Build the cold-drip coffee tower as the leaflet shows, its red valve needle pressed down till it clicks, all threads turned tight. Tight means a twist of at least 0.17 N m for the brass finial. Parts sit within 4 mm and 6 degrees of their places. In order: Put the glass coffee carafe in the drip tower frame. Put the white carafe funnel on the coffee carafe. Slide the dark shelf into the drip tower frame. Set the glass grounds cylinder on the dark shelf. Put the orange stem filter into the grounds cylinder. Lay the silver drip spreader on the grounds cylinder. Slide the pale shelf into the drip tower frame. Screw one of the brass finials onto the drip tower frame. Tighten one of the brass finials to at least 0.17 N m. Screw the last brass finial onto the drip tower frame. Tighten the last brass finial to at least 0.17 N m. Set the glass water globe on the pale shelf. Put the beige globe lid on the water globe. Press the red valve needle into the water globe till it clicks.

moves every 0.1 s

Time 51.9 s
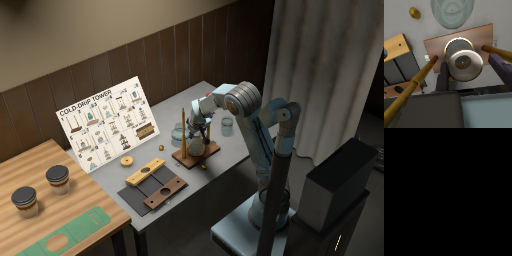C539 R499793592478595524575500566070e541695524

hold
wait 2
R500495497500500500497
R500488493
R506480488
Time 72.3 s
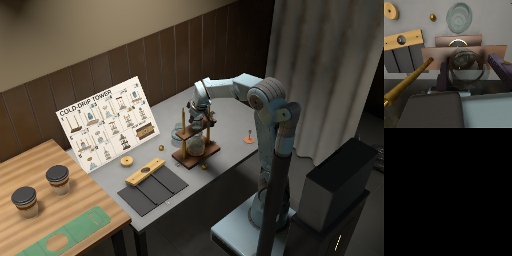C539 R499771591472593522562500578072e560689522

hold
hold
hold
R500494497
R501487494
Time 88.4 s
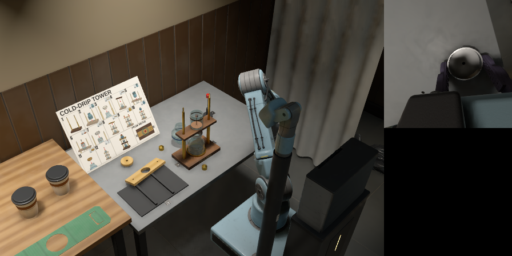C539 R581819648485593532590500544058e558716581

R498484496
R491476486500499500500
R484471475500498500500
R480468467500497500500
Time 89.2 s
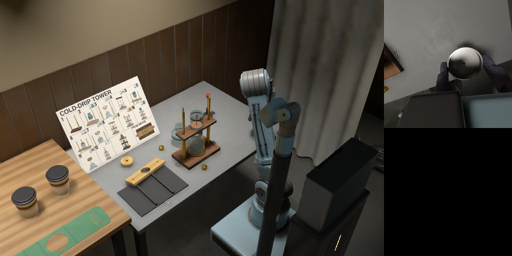C539 R569798629483593532588500548058e556697551

R477468463499497500500
R477469464499497500500e530482449
R478468464499497500500e543485451
R478468464499497500500
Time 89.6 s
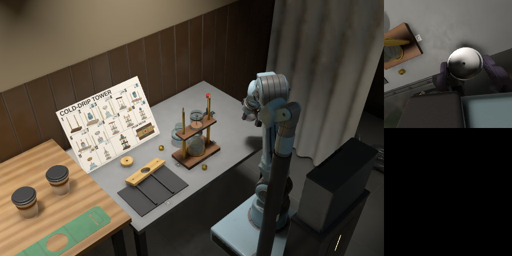C539 R558782611481593531585500552058e569689528

R478470465499497500500
R479470466500497500500
R479468465500497500500
R477468465500497500500
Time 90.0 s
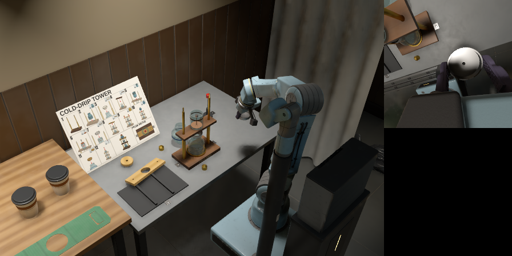C539 R548769596480593530583500556058e591689513

R474469466500497500500
R467473471499496500500
R460477479499496500500
R453485491500496500500
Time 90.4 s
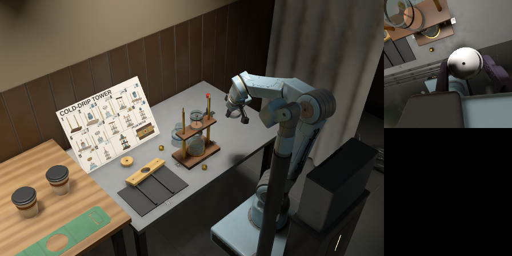C539 R535757584478593528580500560058e596689508

R449492502500496500500
R448499510499497500500
R449502514500497501500
R451504515501497501500
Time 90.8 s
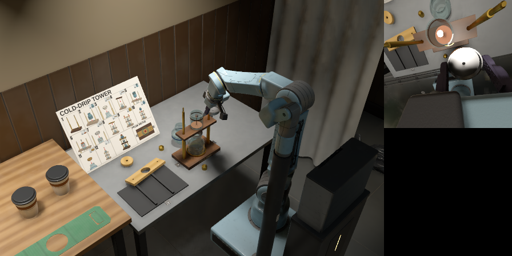C539 R515755586477594527577500564058e579688516

R456505514500498500500
R469508510500498500500
R484512506
R496508502
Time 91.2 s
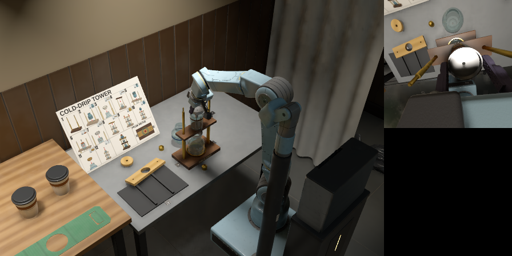C539 R499759591476594526575500567058e566689522

hold
hold
hold
hold
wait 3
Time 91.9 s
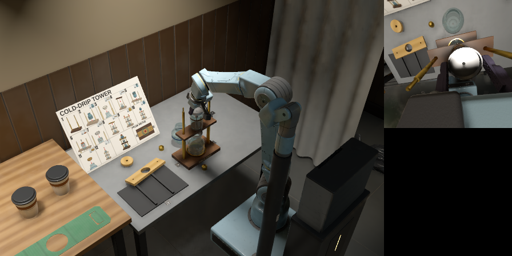C539 R499760591476593527575500567058e565689522

R500502500
R499504500
R499505500
R500505500
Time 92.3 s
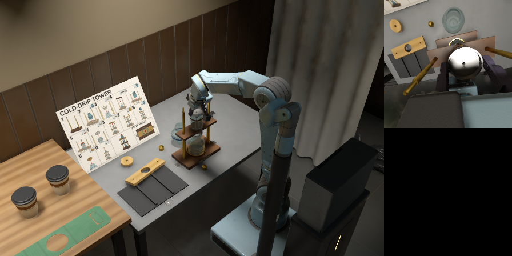C539 R498761591476593526575500567058e565689523

R500504500
R500503500
hold
hold
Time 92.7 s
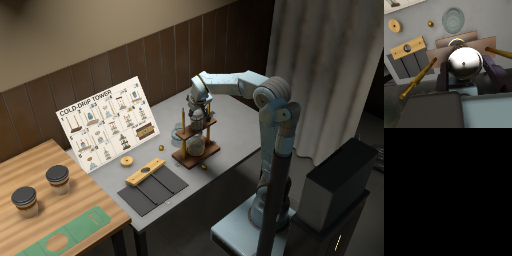C539 R499762591476593527575500567058e565689523

R500500500500500500514
hold
hold
hold
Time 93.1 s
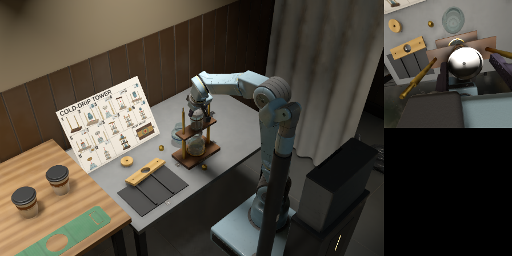C539 R499762591476593527575500567072e565689523

hold
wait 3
R500494497500500500495
R501487492
R509481483
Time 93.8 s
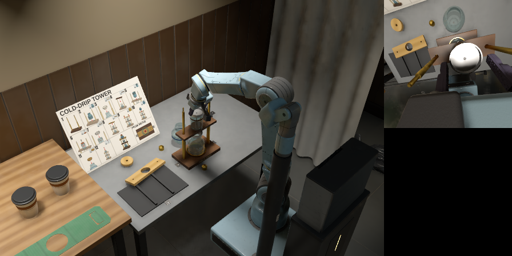C539 R499759589476593527575500567067e567688522

R514480477499502500500
R501486471495508500500
R480498469491515499500
R463508471489519498500
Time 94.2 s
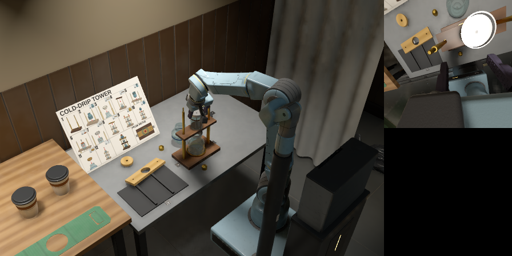C539 R496755576481596522584505554067e572688518

R456513476489521498500
R453518479488523498500
R454523482488524497500
R457529487489524496500
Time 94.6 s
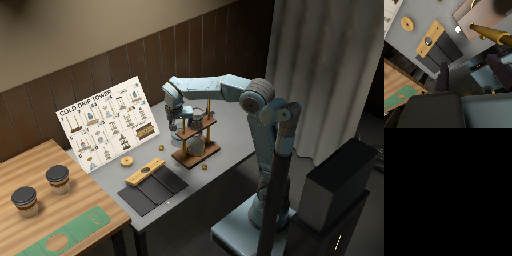C539 R476763568491599510598507520067e552691523

R460535493490524496500
R466539499491523496500
R469543502492522495500
R469546504492522494500
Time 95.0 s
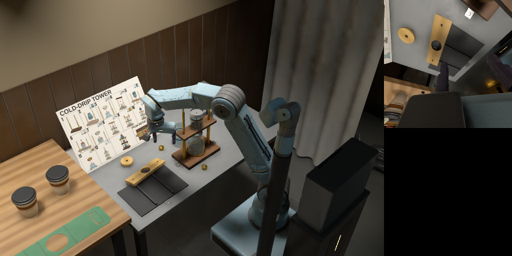C539 R461781567500600499599500485067e530700529

R470544504493522493500
R470544505493523493500
R470544504494523492500
R471543504495522492500
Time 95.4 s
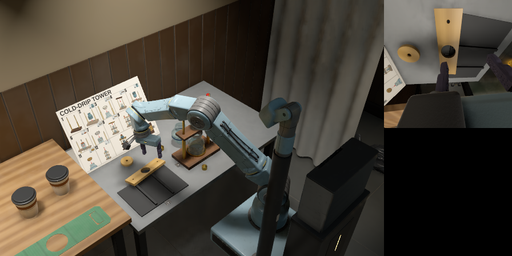C539 R450797569509599488589487456067e509716535

R473542503496520492500
R483532501497513495500
R493522499498506498500
R499511499
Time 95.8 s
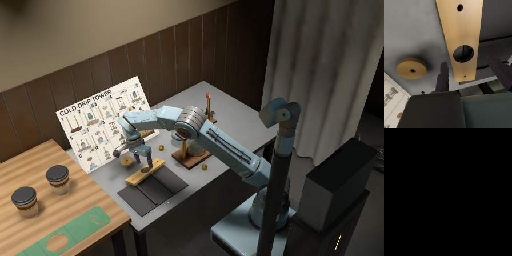C539 R442812569514597481576477439067e498730539

R500503500500500500500
hold
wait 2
R501504499
R501509498
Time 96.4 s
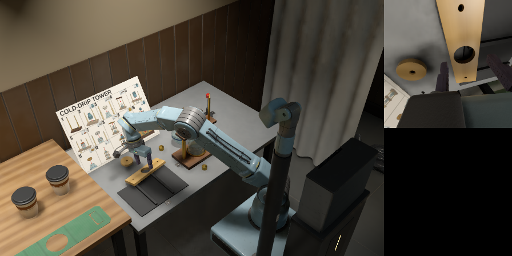C539 R442812569514597481576477439067e498731539

R502514496
R503516496
R503513496
R503507497
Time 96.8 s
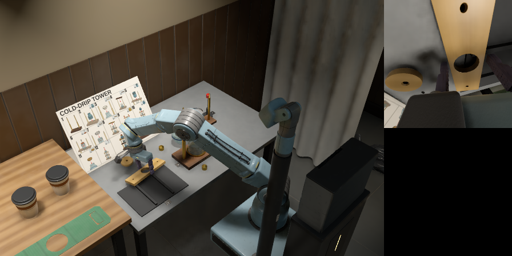C539 R443819568514597481576477440067e497732538

R502503498
R501501500
hold
hold
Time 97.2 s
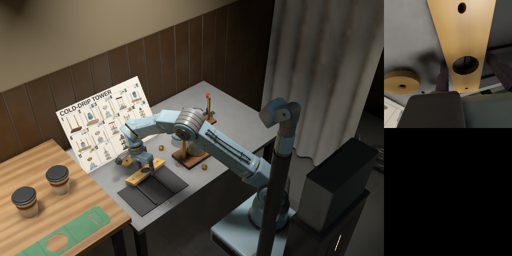C539 R444820567514597481576477440067e497732538

R500500500500500500460
R500500500500500500460
R500500500500500500460
R500500500500500500490
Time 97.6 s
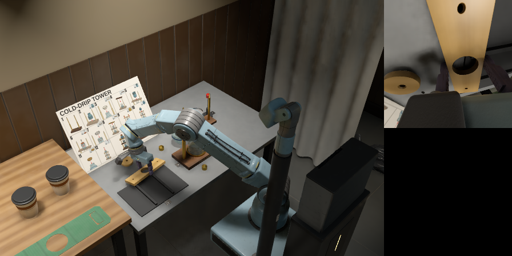C539 R444820567514597481576477440057e497732538

R500500500500500500490
R500500500500500500490
R499496500
R498488499
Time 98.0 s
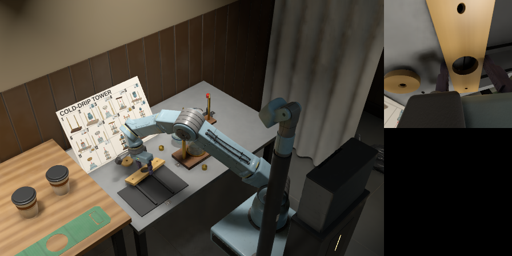C539 R444819567514597481576477439057e497732538

R494480492
R486476482
R486469483501500500500
R496459494502501501500
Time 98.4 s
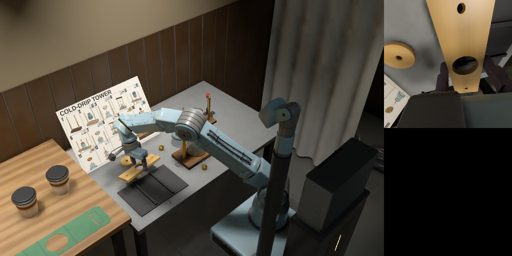C539 R439809561514597482576478439057e498729534

R507454507502502502500
R513452515502502501500
R517451519502502501500
R517452520502502501500
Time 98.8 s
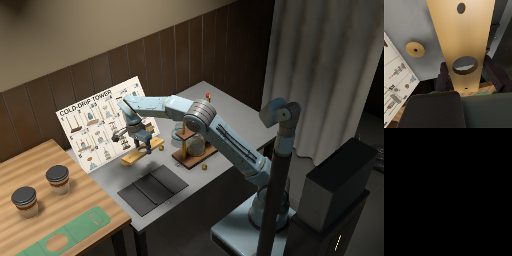C539 R444788567511598485575482437057e506719534

R517452520503502501500
R517454519503502501500
R518452519503502502500
R517452520502502502500
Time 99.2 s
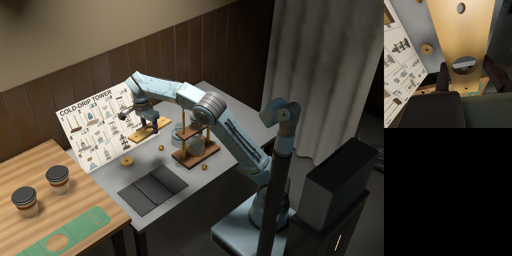C539 R453764576508599489573487433057e514712535

R516453519502502501500
R517453520503502501500
R522456520503502502500
R528461522503502502500
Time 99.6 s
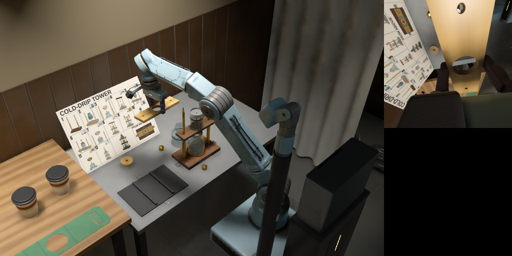C539 R460747584505600492572491431057e520709539

R536470522503503501500
R542483521503503501500
R547493520503502502500
R550501519502502502500
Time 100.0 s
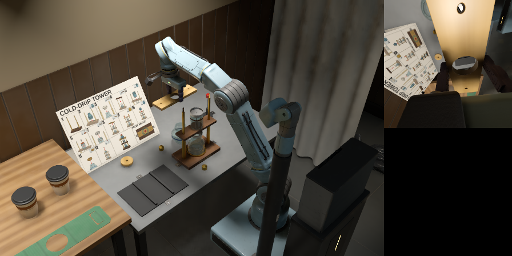C539 R481738594502600497569497428057e533701538

R550505517502502501500
R548507517502502501500
R538509513
R521513507501501500500
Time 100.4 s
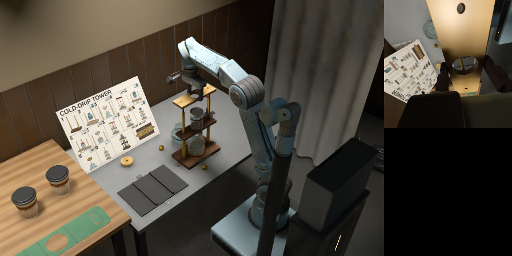C539 R498741600500600499568499426057e546695536

R508512502
hold
hold
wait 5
R500501500
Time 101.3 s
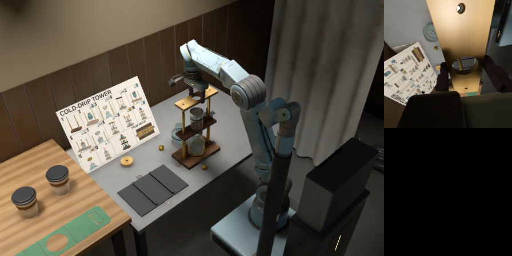C539 R500745601500600500567500426057e547695535

R500502500
R500503500
R500504500
R500505500
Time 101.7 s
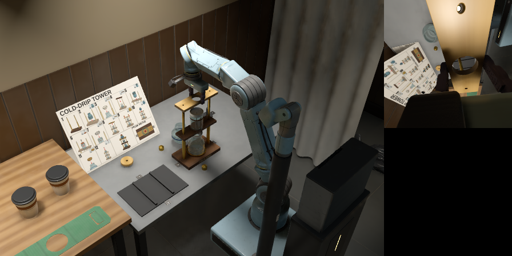C539 R500746601500600500567500426057e547695535

R500505500
R500505500
R500505500
R500505500
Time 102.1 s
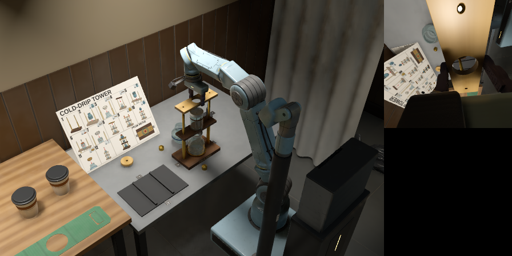C539 R500748601500600500567500426057e547695535

R500505500
R500505500
R500504500
R500504500
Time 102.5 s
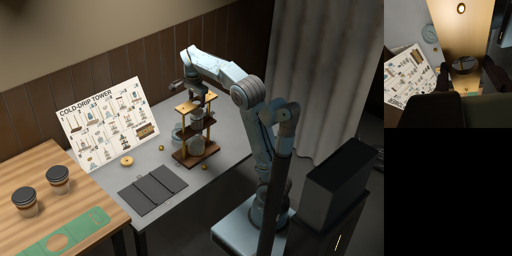C539 R500750601500600500567500426057e547695535

R500503500
R500502500
hold
hold
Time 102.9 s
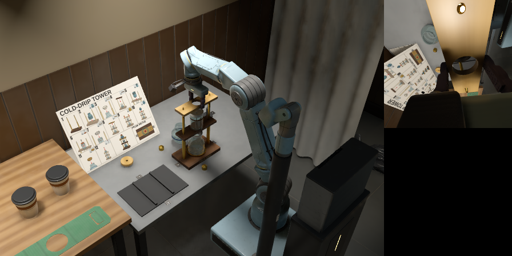C539 R500751601500600500567500426057e547695535

R500500500500500500510
hold
hold
hold
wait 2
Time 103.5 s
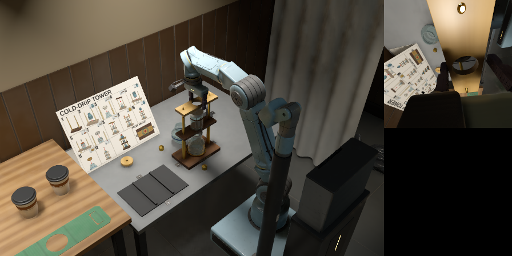C539 R500751601500600500567500426067e547695535

R499494502
R496487501
R489481493
R484478483500498500500
